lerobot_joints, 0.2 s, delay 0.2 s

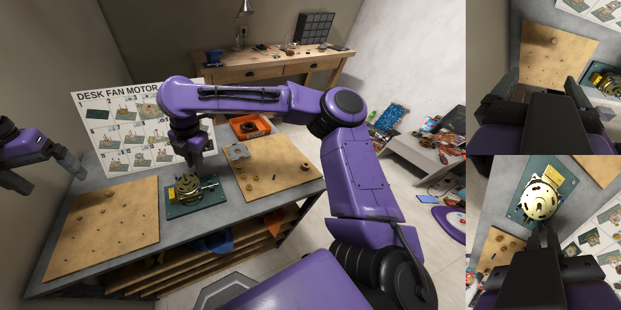R joints 117 27 84 97 -28 -114 -24, 457 -48 116, 0 0 -100, 75 66 0, 18. L joints 170 13 6 97 12 -88 34, 479 269 177, 0 0 -100, 0 -100 0, 94. Torso joints 610. Base. Head -23 46. Camera 125 -31 477, 64 -27 -72, -39 -92 0
{"right_j1.pos": 116.6, "right_j2.pos": 26.9, "right_j3.pos": 83.8, "right_j4.pos": 97.1, "right_j5.pos": -28.4, "right_j6.pos": -113.8, "right_j7.pos": -24.1, "right_grip.pos": 19, "left_j1.pos": 169.5, "left_j2.pos": 12.8, "left_j3.pos": 6.2, "left_j4.pos": 96.8, "left_j5.pos": 11.8, "left_j6.pos": -88.5, "left_j7.pos": 33.8, "left_grip.pos": 100, "t1.pos": 610.2, "forward.pos": 0.0, "left.pos": 0.0, "turn_left.pos": 0.0, "pan.pos": -23.0, "tilt.pos": 45.9}

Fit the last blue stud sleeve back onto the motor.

{"right_j1.pos": 122.7, "right_j2.pos": 41.9, "right_j3.pos": 83.6, "right_j4.pos": 107.8, "right_j5.pos": -21.2, "right_j6.pos": -120.3, "right_j7.pos": -23.7, "right_grip.pos": 19, "left_j1.pos": 169.6, "left_j2.pos": 12.7, "left_j3.pos": 6.3, "left_j4.pos": 96.8, "left_j5.pos": 11.9, "left_j6.pos": -88.7, "left_j7.pos": 33.9, "left_grip.pos": 100, "t1.pos": 609.5, "forward.pos": -0.2, "left.pos": 0.2, "turn_left.pos": 0.0, "pan.pos": -22.9, "tilt.pos": 45.9}
